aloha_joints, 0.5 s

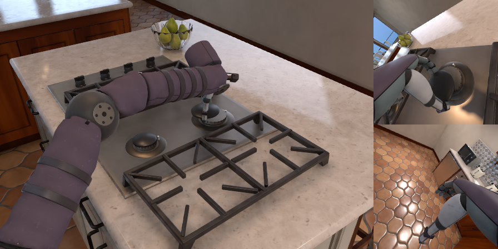R joints -41 17 2 96 -47 58 59, 565 22 227, 0 0 -100, 100 0 0, 114, tips 15 -24 137, 21 109 141, 4 109 141, -13 110 136, -28 111 118. L joints 83 34 34 57 -64 53 55, 254 944 49, -7 2 -100, 9 -100 -2, 85, tips 15 9 140, 24 -91 141, 6 -91 140, -10 -36 58, -23 -36 51. Torso joints 448. Camera 411 -19 635, -19 81 -55, 98 21 -2
[1.445, 0.589, 0.588, 0.999, -1.109, 0.927, 0.956, 0.75, 0.015, 0.009, 0.140, 0.024, -0.091, 0.141, 0.006, -0.091, 0.140, -0.010, -0.036, 0.058, -0.023, -0.036, 0.051, -0.718, 0.299, 0.041, 1.682, -0.818, 1.018, 1.035, 1.00, 0.015, -0.024, 0.137, 0.021, 0.109, 0.141, 0.004, 0.109, 0.141, -0.013, 0.110, 0.136, -0.028, 0.111, 0.118, 0.448]

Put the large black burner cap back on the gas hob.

[1.350, 0.722, 0.586, 0.782, -1.146, 0.992, 0.899, 0.62, 0.015, -0.010, 0.142, 0.023, -0.081, 0.140, 0.006, -0.081, 0.139, -0.010, -0.036, 0.058, -0.023, -0.036, 0.051, -0.718, 0.298, 0.041, 1.682, -0.818, 1.019, 1.035, 1.00, 0.015, -0.024, 0.137, 0.021, 0.109, 0.141, 0.004, 0.109, 0.141, -0.013, 0.110, 0.136, -0.028, 0.111, 0.118, 0.448]
